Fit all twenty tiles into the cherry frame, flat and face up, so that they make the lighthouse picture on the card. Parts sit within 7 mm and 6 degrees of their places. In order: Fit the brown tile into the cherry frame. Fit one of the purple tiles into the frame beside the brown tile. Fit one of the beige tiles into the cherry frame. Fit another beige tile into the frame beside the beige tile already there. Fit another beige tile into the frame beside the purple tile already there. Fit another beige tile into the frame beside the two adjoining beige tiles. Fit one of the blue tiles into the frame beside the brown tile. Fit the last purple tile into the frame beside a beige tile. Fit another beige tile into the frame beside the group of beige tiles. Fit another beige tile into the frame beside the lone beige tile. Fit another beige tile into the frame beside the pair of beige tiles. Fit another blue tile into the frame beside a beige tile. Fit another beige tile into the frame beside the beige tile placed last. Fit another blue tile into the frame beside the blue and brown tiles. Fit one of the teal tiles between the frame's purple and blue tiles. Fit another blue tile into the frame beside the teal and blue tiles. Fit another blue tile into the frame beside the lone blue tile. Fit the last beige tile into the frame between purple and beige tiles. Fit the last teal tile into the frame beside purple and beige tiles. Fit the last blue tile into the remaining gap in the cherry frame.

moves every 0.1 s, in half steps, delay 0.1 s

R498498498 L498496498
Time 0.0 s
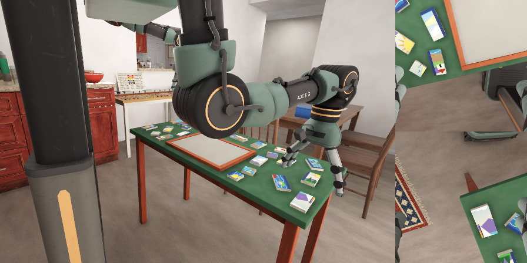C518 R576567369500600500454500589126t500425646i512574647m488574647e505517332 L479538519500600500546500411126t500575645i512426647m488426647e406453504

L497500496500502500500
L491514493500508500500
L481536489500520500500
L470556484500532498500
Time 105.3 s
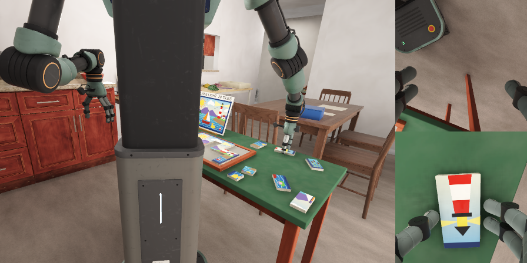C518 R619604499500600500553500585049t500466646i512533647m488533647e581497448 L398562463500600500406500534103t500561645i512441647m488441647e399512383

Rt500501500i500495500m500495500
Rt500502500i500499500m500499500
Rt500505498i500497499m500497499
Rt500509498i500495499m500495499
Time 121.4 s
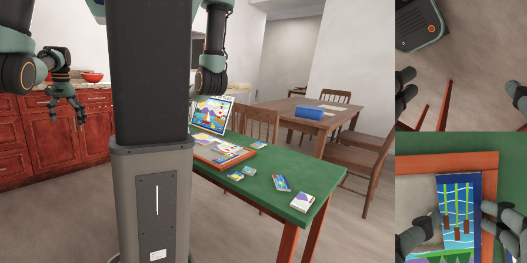C518 R482600511494600507431490571044t500469646i512530647m488531647e512518436 L374562449500600500401500513103t500561645i512441647m488441647e392512372

Rt500505499i500496499m500496499
R500500498t500499500i500499500m500499500
Rt500498500i500502500m500502500
R502498498t500497500i500503500m500503500
R502486498498500498500t500496500i500504500m500504500
R502472502495504495500t500492500i500507500m500507500
R500464514495516495500t500485500i500515500m500515500
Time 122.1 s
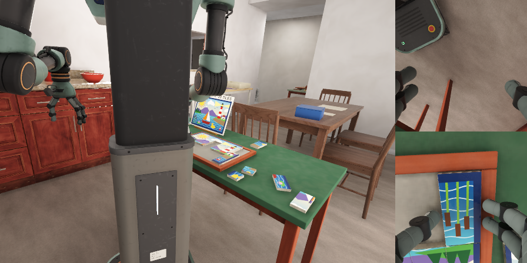C518 R482598511496600505431493572053t500464646i512535647m488535647e512518436 L374562449500600500401500513103t500561645i512441647m488441647e392512372

R502462533494534497500t500479500i500521500m500521500
R505478557492562497500t500478500i500523500m500523500
R508492582490586497500i500516499
R508498592494598499500m500508499
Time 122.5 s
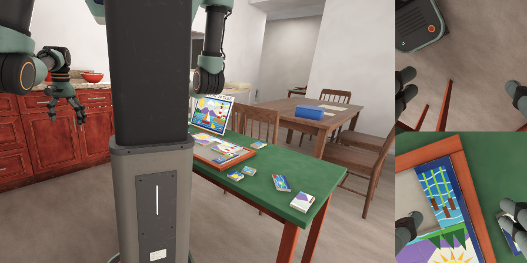C518 R483593523500600501468499595101t500441646i512559647m488559647e510518450 L373562449500600500401500513103t500561645i512441647m488441647e392512372

R507500590498600500500
R507502588500600500500
R506506581500596500500t500499500
R506508565502576500500
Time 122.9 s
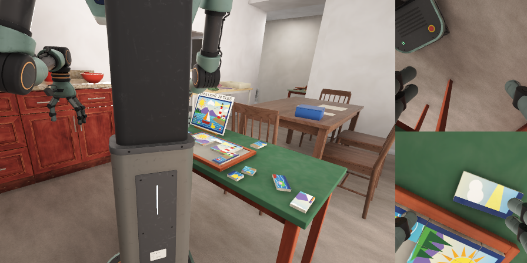C518 R484594542500600499541500591106t500438646i512561646m488561647e508513470 L374562449500600500401500513103t500561645i512441647m488441647e392512372

R503508539502548500500
R504504517502524500500
hold
hold
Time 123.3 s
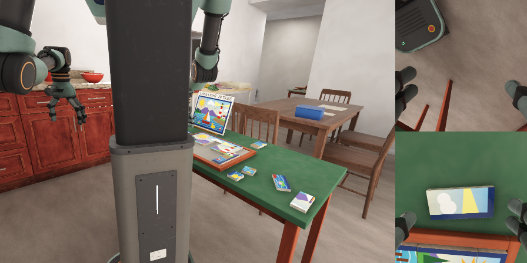C518 R485595548500600500560500580106t500438646i512561646m488561647e507510476 L374562449500600500401500513103t500561645i512441647m488441647e392512372

hold
R498524500500498500500t500505500i500495500m500496500
R496548499m500495500
R498542500i500495500m500495500
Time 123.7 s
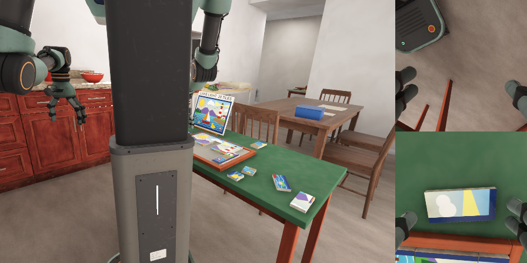C518 R484601548500600500560500580100t500441646i512558646m488558646e506509479 L374562449500600500401500513103t500561645i512441647m488441647e392512372

R500526498t500502500i500494500m500495500
R500510498t500502500i500494500m500495500
R501502496500500500500i500499500m500494500
Rt500499500i500499500m500499500
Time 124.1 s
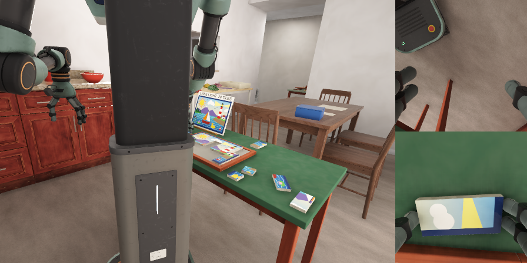C518 R484604548500600500560500580095t500442646i512554646m488554646e504507481 L374562449500600500401500513103t500561645i512441647m488441647e392512372

Rt500503501i500496501m500497501
Rt500507501i500493501m500494501
Rt500510501i500492501m500493501
hold
R500498498t500510500i500491500m500491500
R500484498
R502470496
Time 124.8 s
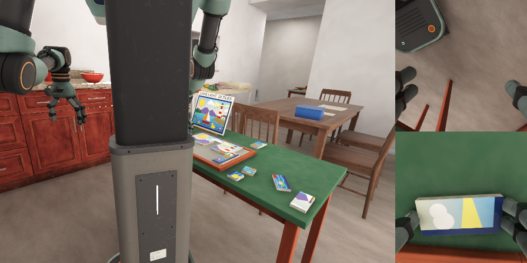C518 R484604548500600500560500580092t500444646i512553647m488553647e505508480 L374562449500600500401500513103t500561645i512441647m488441647e392512372

R518458486500502500500
R536452472
R565456452500504500500
R585464436500508502500
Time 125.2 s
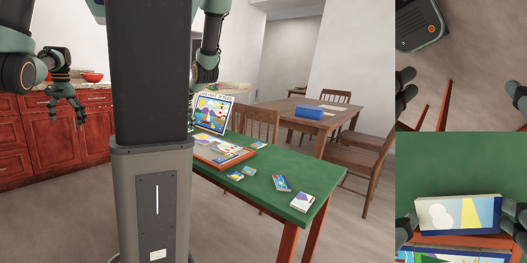C518 R489595544500600500561500580092t500443645i512553646m488552646e514513469 L373562449500600500401500513103t500561645i512441647m488441647e392512372

R596480426500508500500
R596492426500506500500
R596500426
R594500429
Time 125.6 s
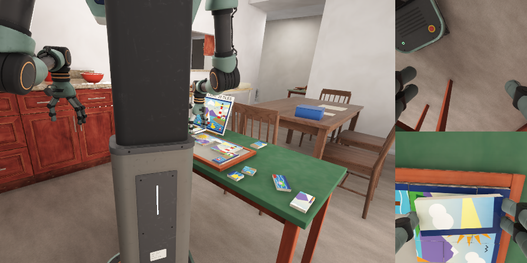C518 R510592528500600501565500576092t500443645i512552646m488552646e535514452 L374562449500600500401500513103t500561645i512441647m488441647e392512372

R596500428
R594498428
R594498426
R594498428
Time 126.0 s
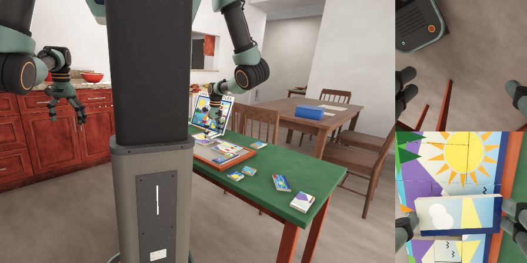C518 R530592513500600500565500576092t500443645i512552646m488552646e558505441 L374562449500600500401500513103t500561645i512441647m488441647e392512372

R594498428
R592500429
R594508426500504500500
R587516433500510500500
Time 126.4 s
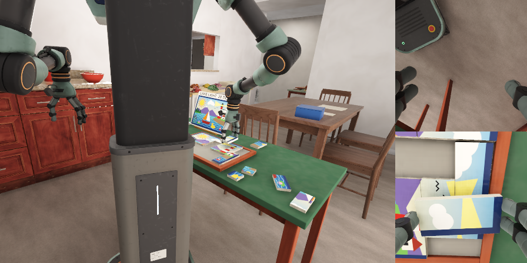C518 R551592497500600500565500576092t500443645i512552646m488552646e576487435 L374562449500600500401500513103t500561645i512441647m488441647e392512372

R567520446498514500500
R538516469500512500500
R518508486
hold
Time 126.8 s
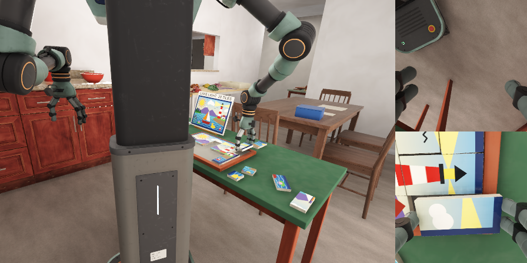C518 R563596487500600500571500570092t500443645i512552646m488552646e580481434 L374562449500600500401500513103t500561645i512441647m488441647e392512372

R500498498498502500500
hold
hold
R496502501502498498500
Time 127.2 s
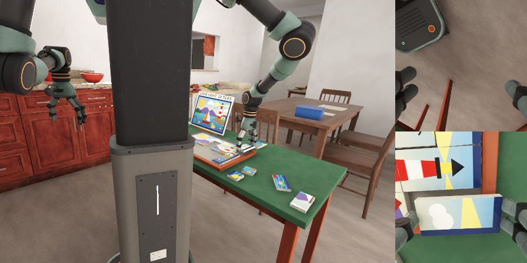C518 R564597487500600500572501570092t500443645i512552646m488552646e580482434 L374562449500600500401500513103t500561645i512441647m488441647e392512372

R492508503502498496500
R494510501
R496510501
R498506502
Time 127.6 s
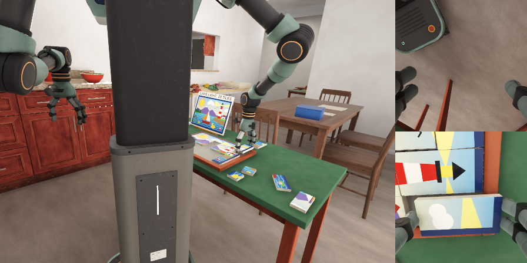C518 R563599488501600501571499570092t500443645i512552646m488552646e577485433 L374562449500600500401500513103t500561645i512441647m488441647e392512372

R498502502
hold
hold
hold
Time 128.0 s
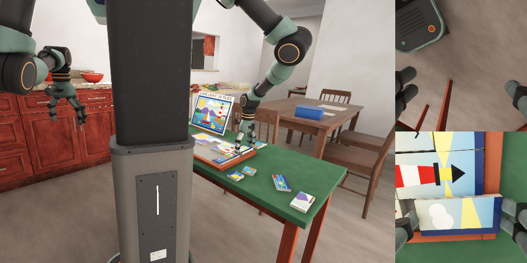C518 R563600488501600501571499570092t500443645i512552646m488552646e577486433 L374562449500600500401500513103t500561645i512441647m488441647e392512372

hold
R498500500t500508501i500494501m500495501
Rt500503500i500498500m500498500
Rt500499500i500501500m500501500
Rt500498500i500502500m500502500
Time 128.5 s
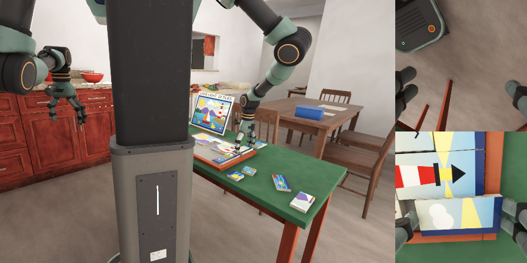C518 R563600488501600501571499570094t500442645i512554646m488554646e576486432 L374562449500600500401500513103t500561645i512441647m488441647e392512372

R500496500495500505500t500497500i500503500m500503500
R500492498491500511500t500496500i500504500m500504500
R493494491t500497500i500505500m500505500
R484496484t500499500
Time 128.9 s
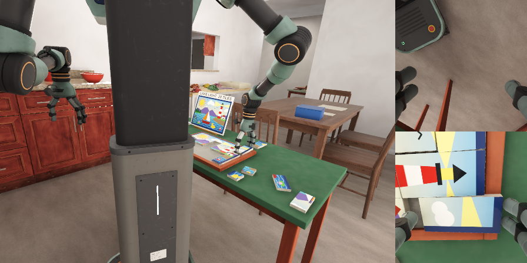C518 R562599488497600497571505570101t500439645i512557647m488557647e577486434 L374562449500600500401500513103t500561645i512441647m488441647e392512372

R479498479t500501500
R481498479
R484498484
R491498491
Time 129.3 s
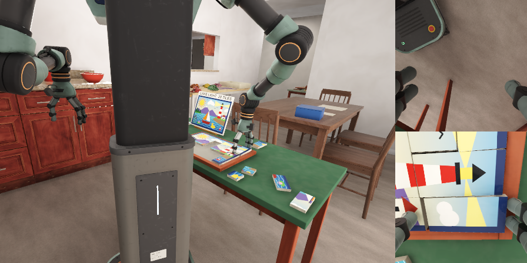C518 R558599484496600496571505570104t500439645i512560646m488560646e577485431 L374562449500600500401500513103t500561645i512441647m488441647e392512372

hold
R498498498i500499500m500499500
R500490498
R500480500
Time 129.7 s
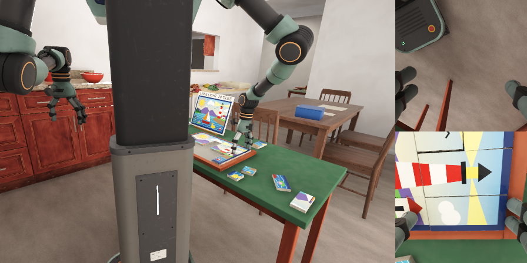C518 R558598483496600496571505570104t500439645i512560646m488560646e578485431 L374562449500600500401500513103t500561645i512441647m488441647e392512372

R500474500502500496500
R500472500507500493500
R500482500507500495500
hold
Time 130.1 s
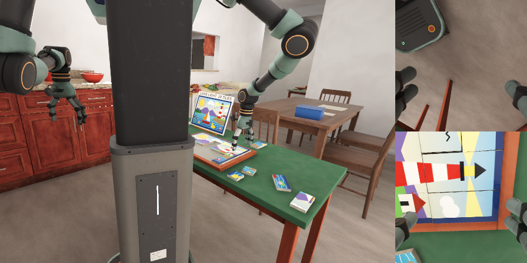C518 R558593484500600500571500570103t500439645i512560646m488560646e581479432 L374562449500600500401500513103t500561645i512441647m488441647e392512372

hold
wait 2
R509492509500510500500t500504500i500495500m500495500
R523488523500524500500t500512500i500487500m500487500
R541492544500546500500i500487500m500487500
